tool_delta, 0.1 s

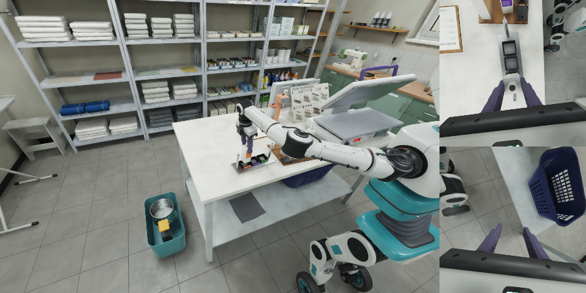R 1112 882 801, -16 93 33, 18 -31 94, 60. L 168 617 791, 16 98 8, 45 0 -89, 44. Base. Camera 1610, 2 61 79, 100 -3 0

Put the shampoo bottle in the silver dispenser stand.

R500500500 L498500509500499502492 B500500500
